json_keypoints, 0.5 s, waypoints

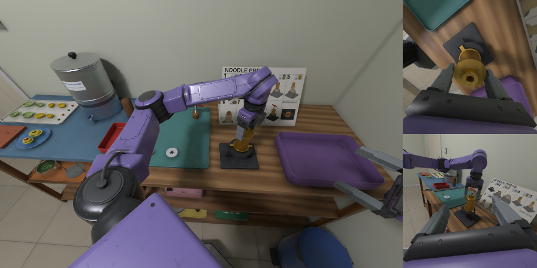R 480 -80 293, 6 100 -7, 94 -3 35, 94. L 525 210 171, 0 0 -100, 100 -6 0, 66. Base. Camera 107 54 612, 49 46 -74, 69 -73 0
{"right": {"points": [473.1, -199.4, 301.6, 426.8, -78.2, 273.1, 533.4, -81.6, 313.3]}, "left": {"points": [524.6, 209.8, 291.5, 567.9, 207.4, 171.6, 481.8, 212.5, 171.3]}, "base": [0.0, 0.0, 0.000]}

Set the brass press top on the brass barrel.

{"right": {"points": [473.5, -199.4, 301.5, 427.2, -78.2, 273.0, 533.8, -81.6, 313.2]}, "left": {"points": [523.4, 212.0, 290.3, 531.7, 172.4, 170.7, 516.8, 249.2, 169.9]}}
